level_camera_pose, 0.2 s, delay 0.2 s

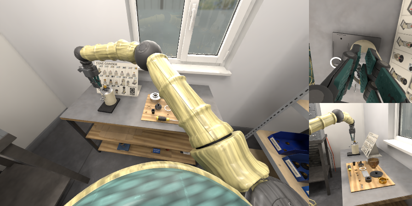R -444 462 666, 0 100 0, 35 0 94, 11. Camera 665, 0 70 71, 100 0 0
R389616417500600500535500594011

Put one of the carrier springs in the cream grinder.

R389620417500600500535500594009
